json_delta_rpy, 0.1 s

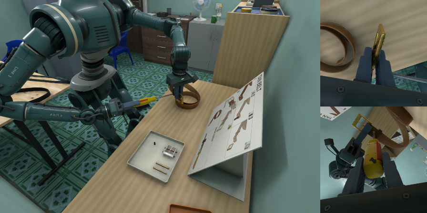R 331 -167 122, 68 74 -1, -48 43 -77, 28. L 487 -34 120, 0 2 -100, -68 -74 -1, 8. Base. Camera 650 -655 568, -30 72 -63, 92 38 -1

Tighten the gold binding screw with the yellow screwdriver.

{"right": {"position": {"x": -0.3, "y": 0.1, "z": -0.6}, "rotation": {"roll": -8.0, "pitch": -8.1, "yaw": 0.5}, "grip": 0.00}, "left": {"grip": 0.00}}
